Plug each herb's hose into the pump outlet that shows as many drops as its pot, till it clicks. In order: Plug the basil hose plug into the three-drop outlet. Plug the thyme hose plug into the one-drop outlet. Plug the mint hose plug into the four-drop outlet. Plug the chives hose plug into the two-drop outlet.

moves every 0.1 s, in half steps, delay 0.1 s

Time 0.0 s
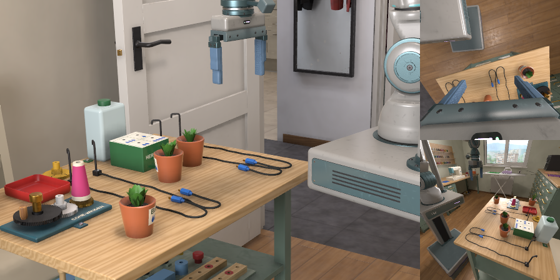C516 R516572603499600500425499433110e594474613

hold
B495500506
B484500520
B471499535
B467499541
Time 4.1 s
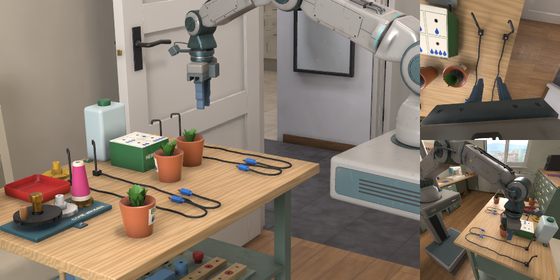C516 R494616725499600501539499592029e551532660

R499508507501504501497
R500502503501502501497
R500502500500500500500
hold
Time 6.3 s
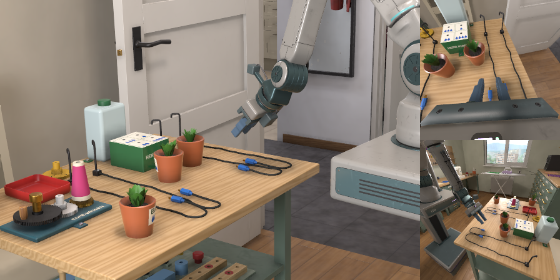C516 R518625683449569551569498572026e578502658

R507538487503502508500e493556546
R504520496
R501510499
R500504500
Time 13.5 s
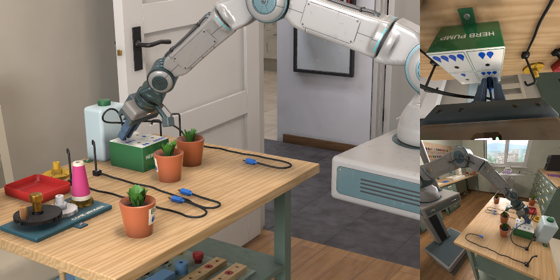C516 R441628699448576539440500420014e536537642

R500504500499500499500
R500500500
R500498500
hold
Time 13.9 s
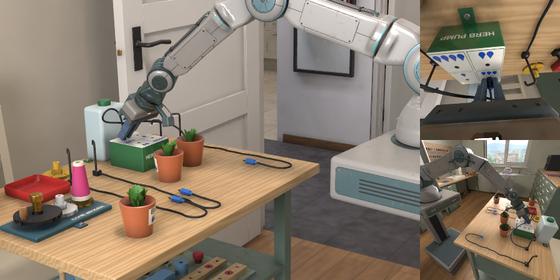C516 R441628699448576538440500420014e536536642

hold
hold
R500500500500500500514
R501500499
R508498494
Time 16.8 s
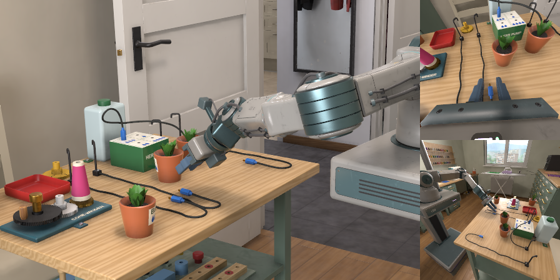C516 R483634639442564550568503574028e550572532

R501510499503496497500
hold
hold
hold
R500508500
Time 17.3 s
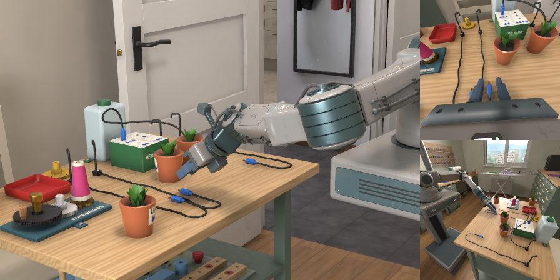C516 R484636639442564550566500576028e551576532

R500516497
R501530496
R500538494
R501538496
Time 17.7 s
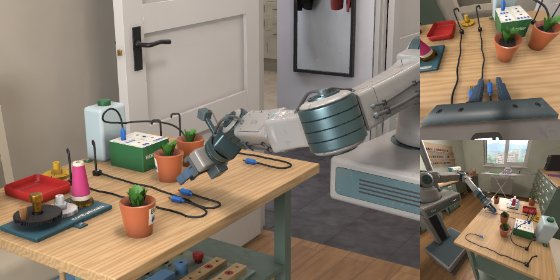C516 R484641638442564550566500575028e552579532

R500532497e508536500
R500522497500498500500e507532501
R500514500e504516498
hold
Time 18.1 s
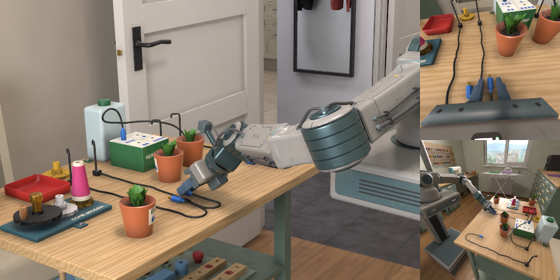C516 R483646637442564550565500576028e553585532

hold
hold
R501504501501500499473
hold
hold
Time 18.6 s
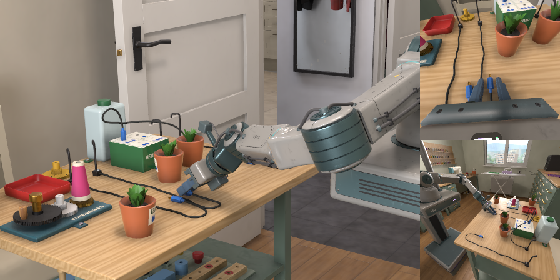C516 R483646637441564550565501576020e554586532

hold
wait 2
R503494503499502499500
R503482503494506500500
R499456504489512506500
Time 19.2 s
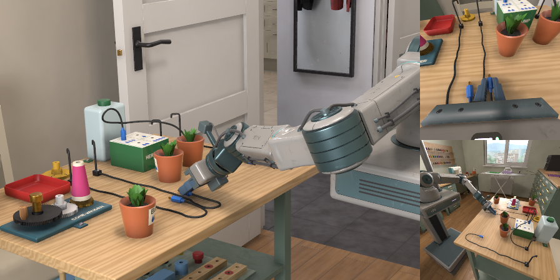C516 R484646637441564550565500576014e554585531

R496436504481518515500
R493424507470532524500
R492420514459544530500e473350535
R487420520449554537500
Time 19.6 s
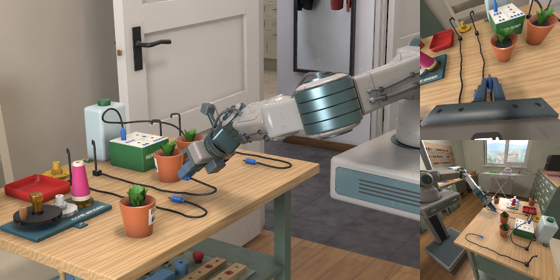C516 R483635638442565549574517565014e549567534

R484428529442560542500
R482440540441564543500
R479454552441566540500
R478468565441566540500
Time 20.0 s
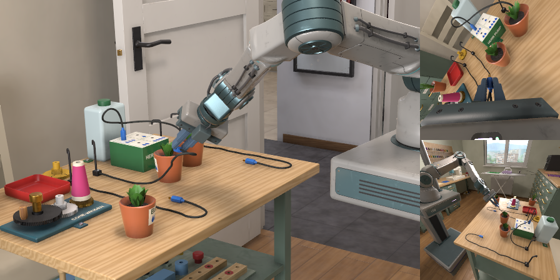C516 R480619644443568547581556517014e544534549

R476476573441566540500
R476484579443568540500
R475488580442568539500
R476498584442570539500
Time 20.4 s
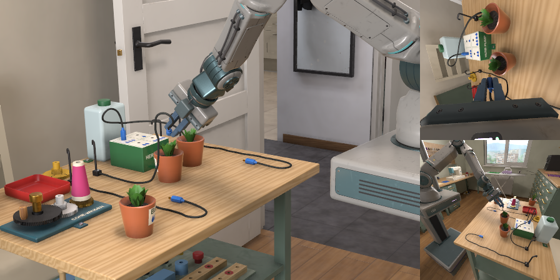C516 R475614659445571544555570455014e542514578

R478506591443570538500
R478516594443570538500
R478520597445570536500
R475524597448568536500
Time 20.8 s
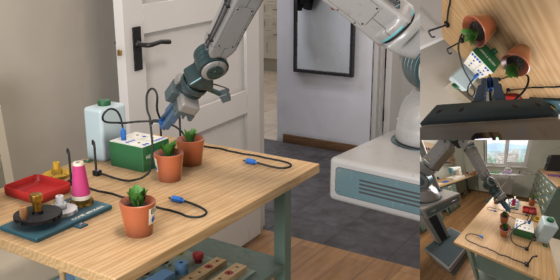C516 R469614677447574542503551414014e543508610

R471528590452564532500
R465530579459556527500
R460526569465546523500
R457520558478530515500
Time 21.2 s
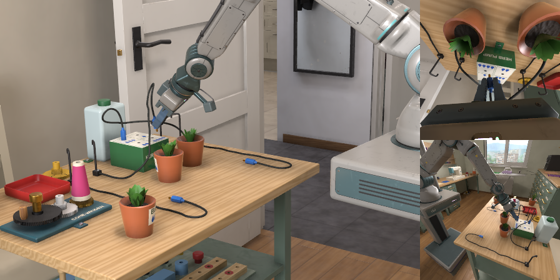C516 R463619696449576539454514412014e546515636

R455512548486518509500
R458506537
R461502530
R472502521
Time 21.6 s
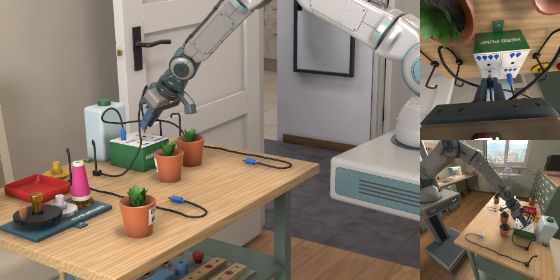C516 R454622706449577538440500420014e545526648

R483500512
R492498506
R496500502
hold
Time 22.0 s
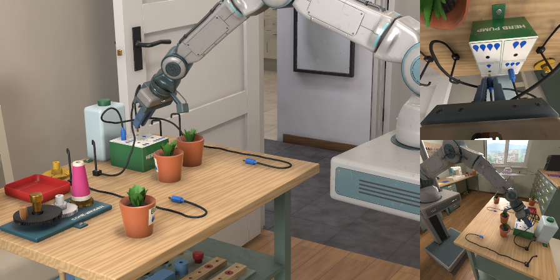C516 R450622709449577538441500420014e544530650

hold
hold
R503504497
R504512496
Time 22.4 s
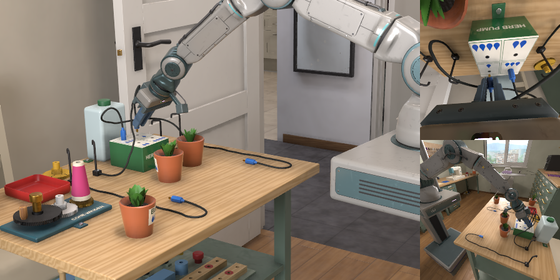C516 R450623709449577538441500420014e544531650

R500514500
R496510504
R496510504
R500512500
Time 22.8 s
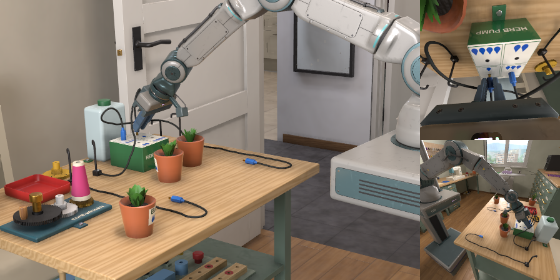C516 R449625710449577538441500420014e543532650

R501524499499502499500
R501538499496502496500
R503550497495500493500
R503556497494500492500
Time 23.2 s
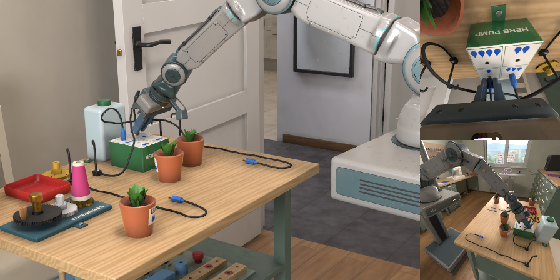C516 R449626710448577538440500420014e542533650

R503556497
R503548497
R503534497495500493500
R503522497497500494500
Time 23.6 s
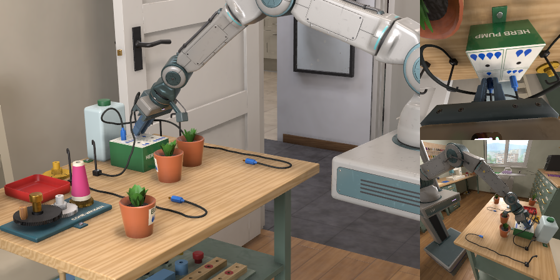C516 R449628710448576538440500420014e542535650

R501510499498500496500
R501500499499500499500
R501496499
R501494499
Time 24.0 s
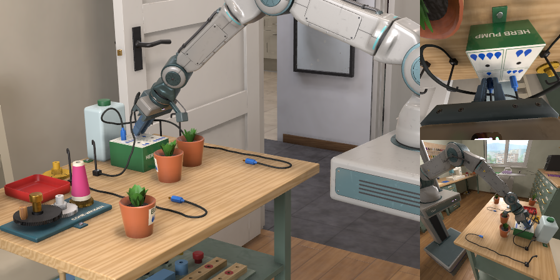C516 R449628710448576539440500420014e542534650

hold
hold
R501496499500500500514
R501498499
R507496493
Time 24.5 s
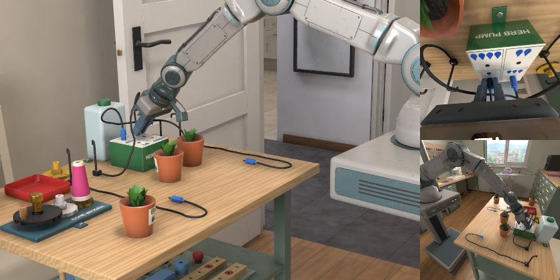C516 R449628710449577538440500420015e542534650

R515496490
R525488479503496497500
R537478469507490495500
R546468450514478491500
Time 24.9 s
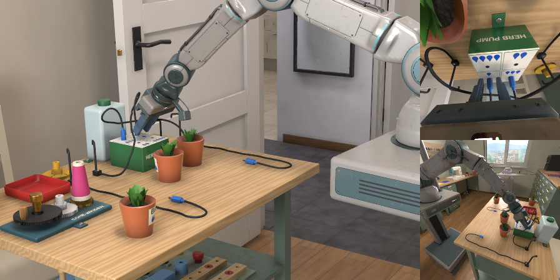C516 R452626707449577538441501420028e543530648

R553460437525464485500
R554456424537448477500
R549458417546436471500
R542466414550430467500
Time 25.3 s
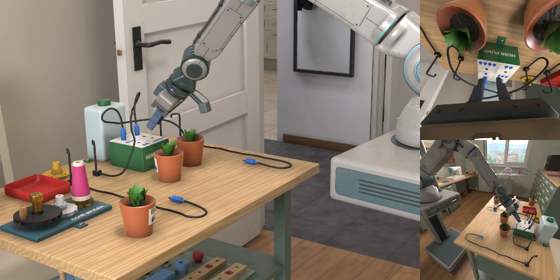C516 R462619695447575539462520410028e546515635

R534474414554428465500e485470369
R524486413555426467500e476494355
R515494413557426465500
R515500416557428465500
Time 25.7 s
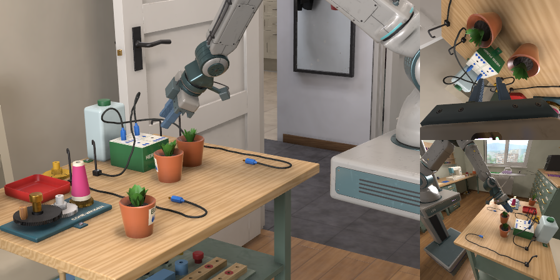C516 R470613677444573539517556419028e544507610

R514500417558430467500
R514502415558430467500
R512504413560430465500
R512504413561432467500e511570352
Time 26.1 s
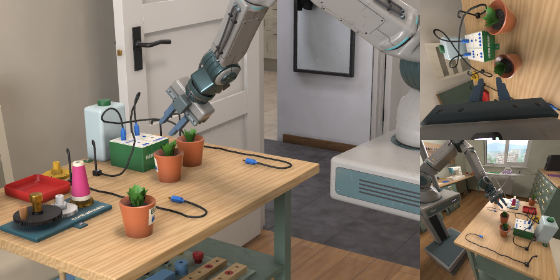C516 R473614660441571540563571468028e541514581

R512506416561432467500e520582355
R511514418561434467500e526594366
R513526425558436467500e531606379
R512546434557438468500
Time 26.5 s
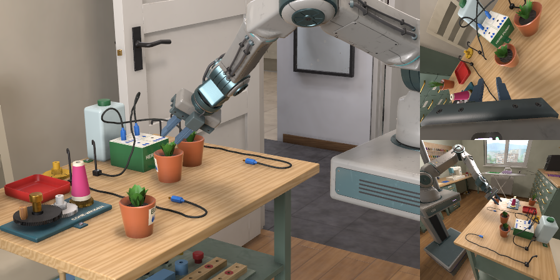C516 R476615642439568541579552532028e545529552

R509562446554444471500
R507574460547452476500
R507572471537462480500
R506556484524474486500
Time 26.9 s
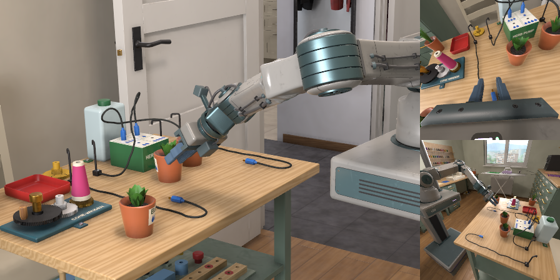C516 R478627630436565541564515575028e551557533

R503534491514484491500
R501518496507492495500
R500508497504496498500
hold
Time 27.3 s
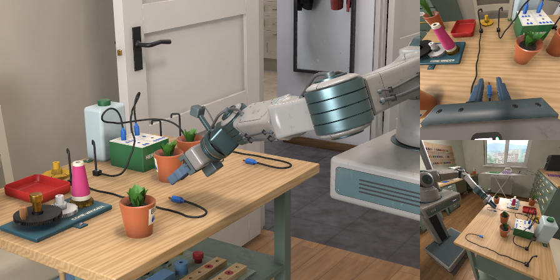C516 R479636627435564540553500585028e554571529

hold
R501500501
hold
R500504500
R500512497500502500500
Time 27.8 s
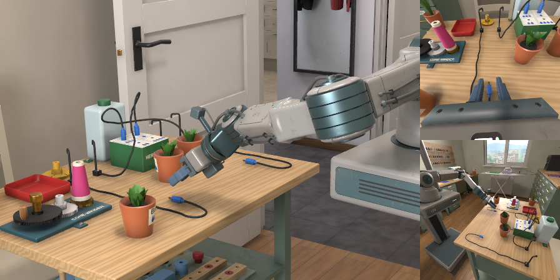C516 R479636627435564541553500585028e554572529

R501522496
R503534494500502500500
R503540494500502500500
R501538496500502500500e507534498
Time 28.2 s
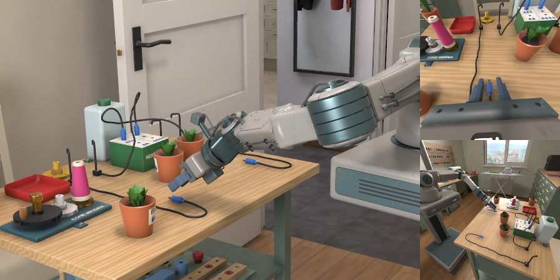C516 R479640627435564541554500584028e555575529

R500528497e506530500
R500516500e503516500
R500508500
hold
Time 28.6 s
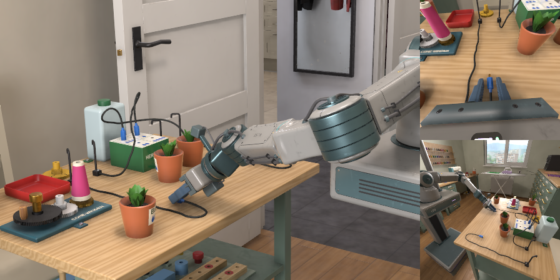C516 R479646626436564542555500584028e556581528

hold
R500500500500500500473
hold
hold
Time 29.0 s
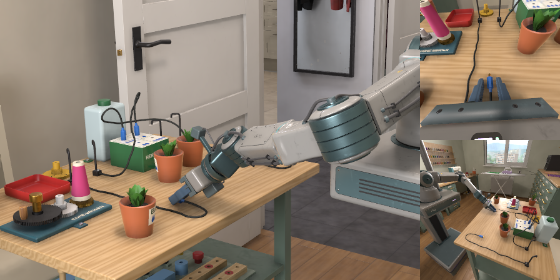C516 R479647626436564542555500584026e556581528

hold
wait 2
R500488500499502501500
R500474500494506503500
R500454503488512508500
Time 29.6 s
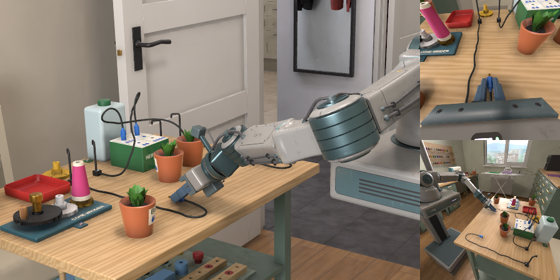C516 R479645626436564542555501583014e556580528

R500438506479520511500
R497424509467534518500
R493420513456546524500
R492422520446556532500
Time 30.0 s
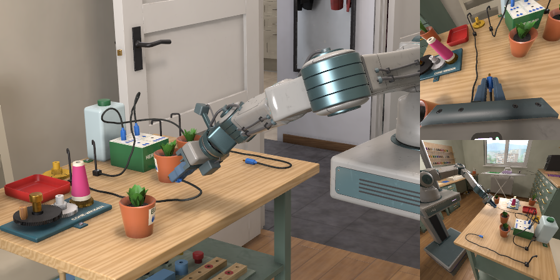C516 R478632627437565542568521570014e553561531

R491428527440564535500
R490440540438568535500
R491452554438568535500
R494466568439568536500
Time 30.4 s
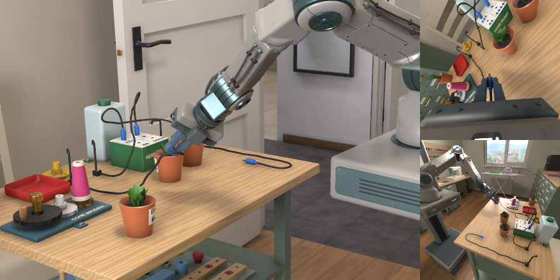C516 R476618634440568541579559517014e549528547

R494474574440568535500
R494478579440570535500
R495480585440572535500
R498488591442572536500
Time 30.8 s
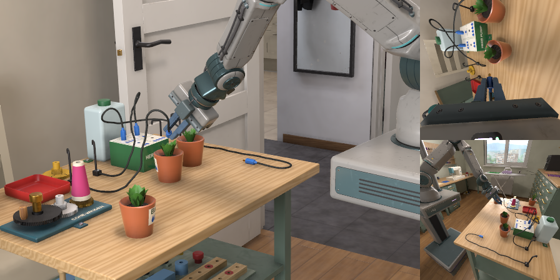C516 R475613650443571541554570453014e546510574

R499496595443572535500
R501508599443572535500
R501516602445572533500
R498524602447572533500
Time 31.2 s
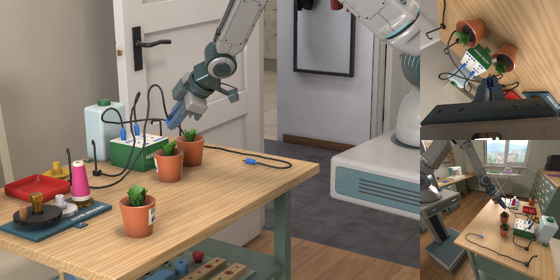C516 R475612669445574540502548413014e547503602

R494528598449570532500
R486534588454562529500
R476534579463552523500
R466532564474536517500
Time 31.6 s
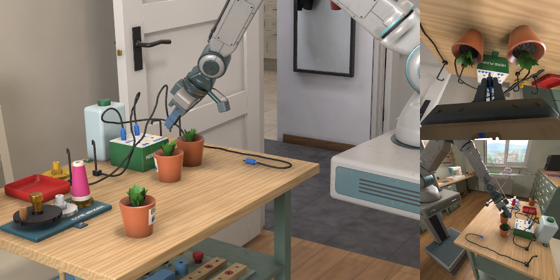C516 R472618689448576539452512413014e548507628

R461526551485522510500
R460514540
R463504531499502501500
R472500521
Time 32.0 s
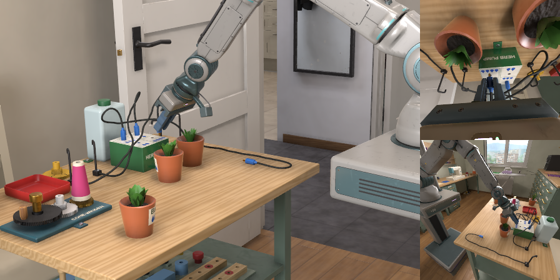C516 R464622699449577538440500420014e546516639

R482500513
R492500506
hold
R500500500
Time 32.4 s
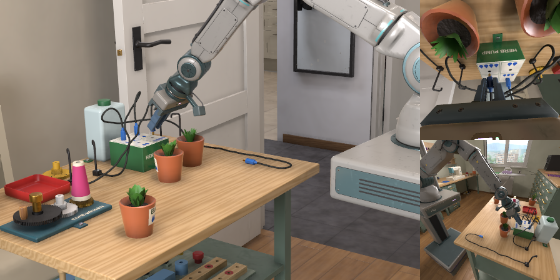C516 R461623701449577538440500420014e545520642

hold
hold
R501500501
hold
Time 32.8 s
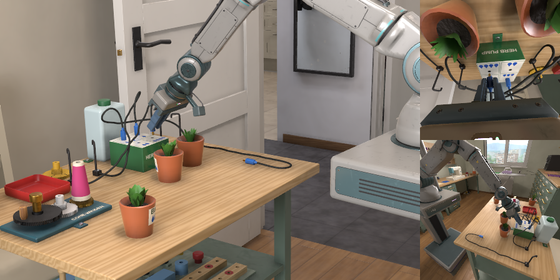C516 R461623701449577538440500420014e545520642

hold
R499506499
R497512500
R494514503
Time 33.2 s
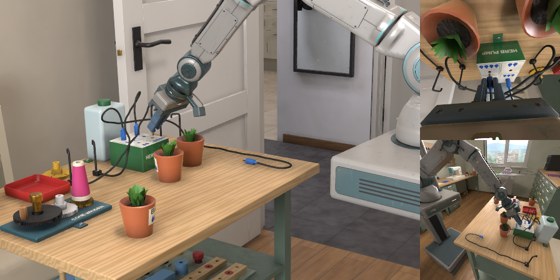C516 R461623701449577538440500420014e545520642

R492510506
R496510504
R500514500
R501526499499500499500
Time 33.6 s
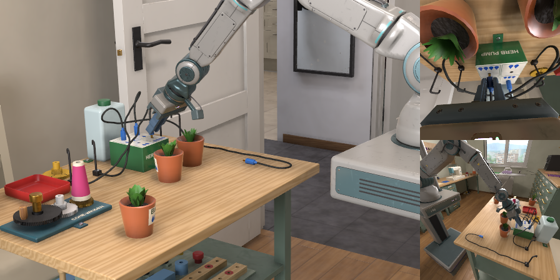C516 R460625702448577538440500420014e544522643

R501540499497500494500
R501552499495500493500
R503556497494500492500
R503558497
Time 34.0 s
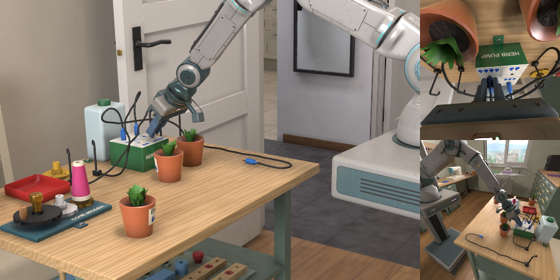C516 R460627702448576539440500420014e543524643

R503554497
R503542497494500492500
R501526499495500493500
R501516499498500496500
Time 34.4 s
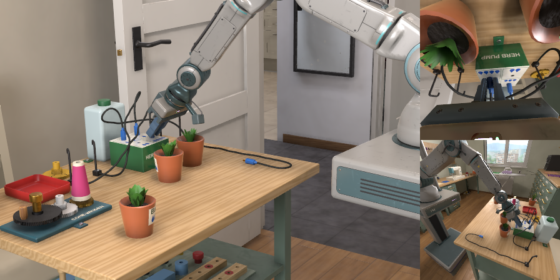C516 R460627702448576539440500420014e543524643

R501506499499500499500
R501502499
R501500499
hold
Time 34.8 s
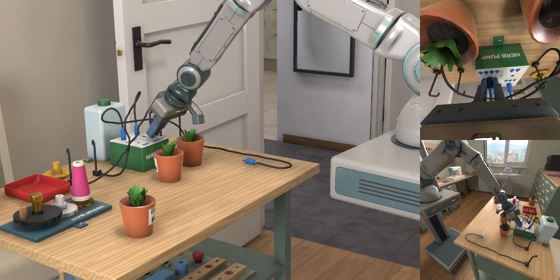C516 R460627702448576538440500420014e543523643

hold
R501508499498500496500
R501516499497500494500
R501528499495500493500
R503538497
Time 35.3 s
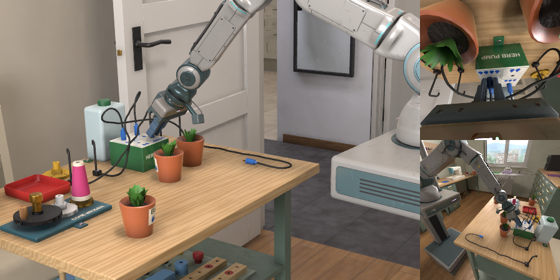C516 R460627702448576538440500420014e543524643

R503550497494500492500
R503560497491500489500
R503562497
R503558497
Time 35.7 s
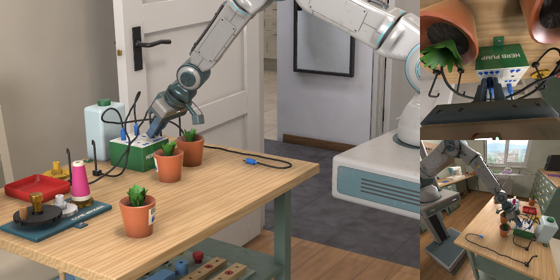C516 R460628702448576538440500420014e542525643

R503544497494500492500
R501528499497500494500
R501514499498502496500
R501502499500500497500
